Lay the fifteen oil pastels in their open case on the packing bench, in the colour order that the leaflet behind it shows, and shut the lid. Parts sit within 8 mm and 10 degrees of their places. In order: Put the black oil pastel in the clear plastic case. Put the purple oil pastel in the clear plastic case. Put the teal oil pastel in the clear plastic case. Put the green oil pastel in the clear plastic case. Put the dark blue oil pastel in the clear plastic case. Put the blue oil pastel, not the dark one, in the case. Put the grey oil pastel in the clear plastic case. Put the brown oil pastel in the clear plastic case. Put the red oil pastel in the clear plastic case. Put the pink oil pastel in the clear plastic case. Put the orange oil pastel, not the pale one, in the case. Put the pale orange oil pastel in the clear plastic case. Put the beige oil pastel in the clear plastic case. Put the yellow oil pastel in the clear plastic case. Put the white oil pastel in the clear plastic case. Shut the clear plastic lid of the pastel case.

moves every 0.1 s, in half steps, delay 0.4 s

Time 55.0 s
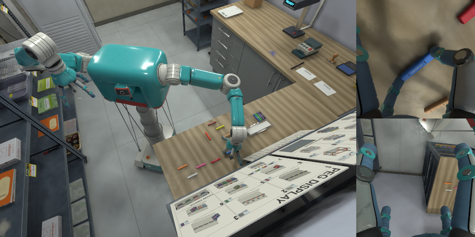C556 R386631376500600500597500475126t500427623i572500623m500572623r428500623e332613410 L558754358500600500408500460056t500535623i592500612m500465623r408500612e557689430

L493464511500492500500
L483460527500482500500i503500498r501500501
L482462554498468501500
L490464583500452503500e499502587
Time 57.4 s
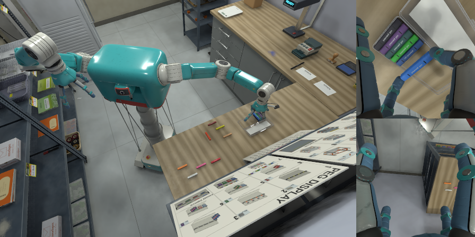C556 R386631376500600500597500475126t500427623i572500623m500572623r428500623e332613410 L605746413503600494541493409056t500535623i586500617m500465623r414500617e551693467

L501520502
L501510504
L501502507501500502500
L501502504505500503500
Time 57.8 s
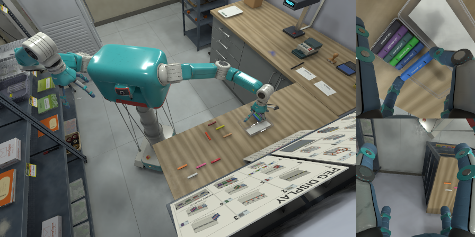C556 R386631376500600500597500475126t500427623i572500623m500572623r428500623e332613410 L605750413503600493540493409056t500535623i586500617m500465623r414500617e550695466

L502504499509500505500t500495499i501500499m500506499
L500500497508500504500t500498500i501500500m500502500
Lt500501500m500499500
L500498500t500502500m500498500
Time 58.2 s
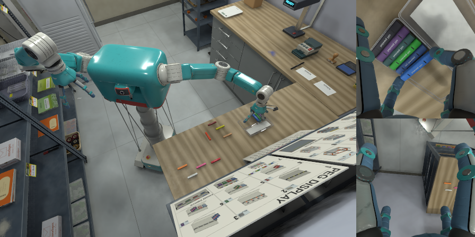C556 R386631376500600500597500475126t500427623i572500623m500572623r428500623e332613410 L605751414502600495540495409056t500535623i586500617m500466623r414500617e550695465

Lt500504500m500497500
Li499500501
Li503500498r497500498
L500494500t500503500i506500495m500497500r495500496
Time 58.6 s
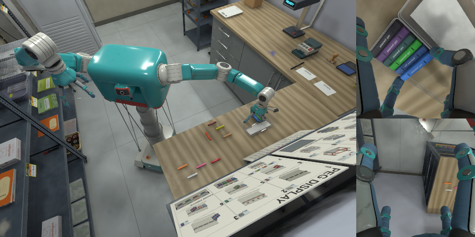C556 R386631376500600500597500475126t500427623i572500623m500572623r428500623e332613410 L605752414500600499540499408059t500536624i586500617m500464623r414500617e551695463

L498476501i508500494m500497500r493500494
L496456501r494500495
L477444501i506500495r494500495
L454442501i503500497
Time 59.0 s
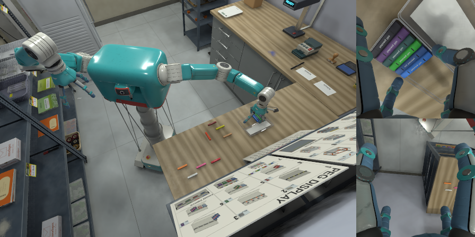C556 R386631376500600500597500475126t500427623i572500623m500572623r428500623e332613410 L605752414501600499540499408064t500540624i588500616m500462623r412500615e551695463

L426450501i503500497r494500495e481494546
L402460500i503500497r495500495e475506549
L389476501501500502500i504500496r497500497
L383490500r498500498
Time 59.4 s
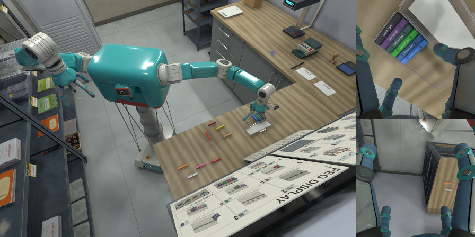C556 R386631376500600500597500475126t500427623i572500623m500572623r428500623e332613410 L600741414501600499540499408068t500541624i593500612m500460623r408500613e551690468

L389496501r497500497
L401500499r497500497
L428500500
L454500501501500502500r497500497
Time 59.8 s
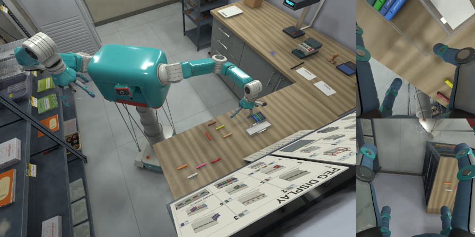C556 R386631376500600500597500475126t500427623i572500623m500572623r428500623e332613410 L577736414501600499540499408068t500541624i592500612m500459623r407500611e545692479

L479498499
hold
L500498500
hold
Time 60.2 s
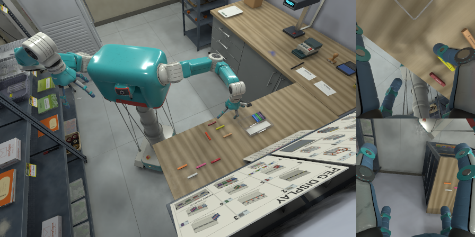C556 R386631376500600500597500475126t500427623i572500623m500572623r428500623e332613410 L561736414501600500540499408068t500541624i592500612m500459623r407500611e541693484

hold
B500500496
B501500489
B501500478
R498498501 L499498498 B501500469
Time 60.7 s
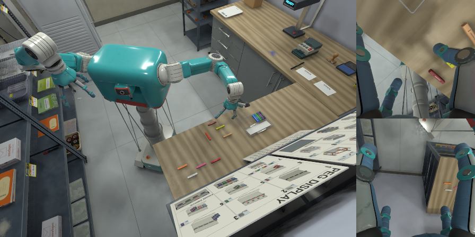C556 R386631376500600500597500475126t500427623i572500623m500572623r428500623e332613410 L560736414500600500540500408068t500541624i592500612m500459623r407500611e541693483

B501499461
B502499453
L499498498 B502498446
B502498440
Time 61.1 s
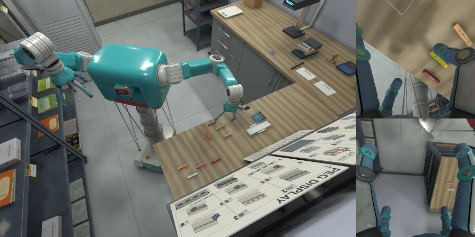C556 R382631377500600500595500470126t500427623i572500623m500572623r428500623e330613414 L558736406500600500536500407068t500541624i592500612m500459623r407500611e543693477

B503497434
L500498500 B503496429
R497498500 B503495424
R498498501 B503494420
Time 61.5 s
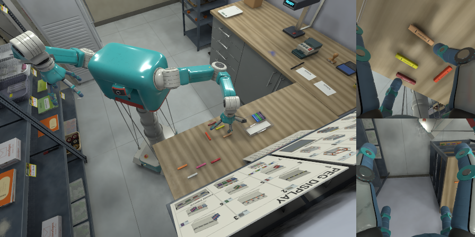C556 R370631381500600500590500457126t500427623i572500623m500572623r428500623e324613425 L549736385500600500522500402068t500541624i592500612m500459623r407500611e544693457

L500498500 B504493417
B504491419
B502491420
B501490420
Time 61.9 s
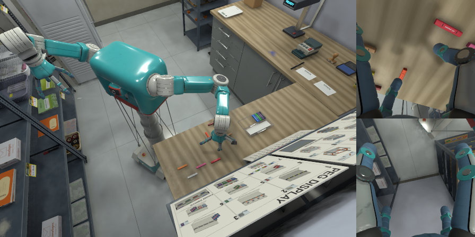C556 R355631391500600500579500438126t500427623i572500623m500572623r428500623e319613444 L530736355500600500500500400068t500541624i592500612m500459623r407500611e541693426

B501488422
R498498501 B500486425
B499485425
B499483426
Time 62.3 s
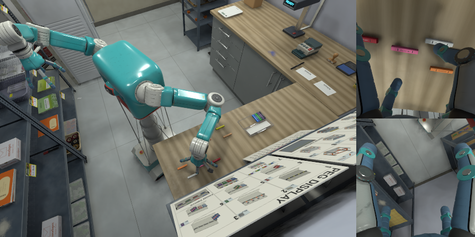C556 R340631404500600500561500421126t500427623i572500623m500572623r428500623e318613465 L500736326500600500475500403068t500541624i592500612m500459623r407500611e529693392

B500481431
B500479437
B500478443
L503498500 B500477447
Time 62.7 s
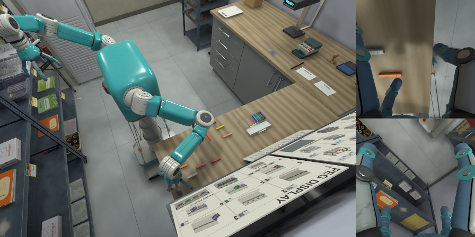C556 R329631419500600500541500409126t500427623i572500623m500572623r428500623e322613483 L468736308500600500454500411068t500541624i592500612m500459623r407500611e511693366

B501476453
B502475459
B502474467
L503498500 B503474475
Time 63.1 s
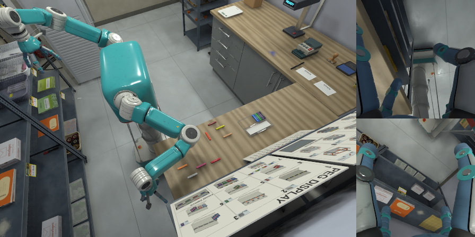C556 R324631433500600500525500403126t500427623i572500623m500572623r428500623e328613497 L442736298500600500440500420068t500541624i592500612m500459623r407500611e494693348

B504473481
B504472492
R497498500 L501498502 B499472506
B492472521
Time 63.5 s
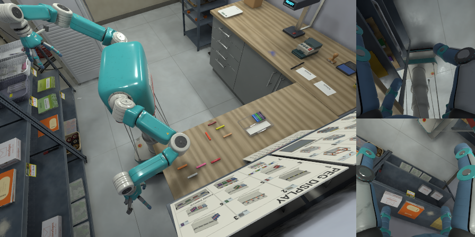C556 R323631441500600500515500401126t500427623i572500623m500572623r428500623e333613504 L426736295500600500432500427068t500541624i592500612m500459623r407500611e484693340

R513496500 B483474523
B475476529
R503498500 L503498500 B469477538
L503498500 B467478545
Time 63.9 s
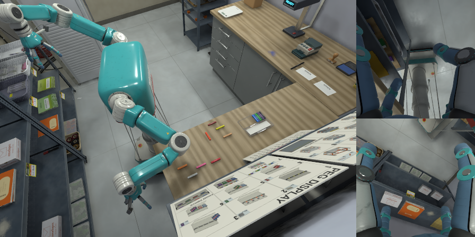C556 R325632437500600500521500402126t500427623i572500623m500572623r428500623e332613500 L437736298501600500436500423068t500541624i592500612m500459623r407500611e492693346

L503498500500498500500 B467480549
B469481545
B474483537
B481483524
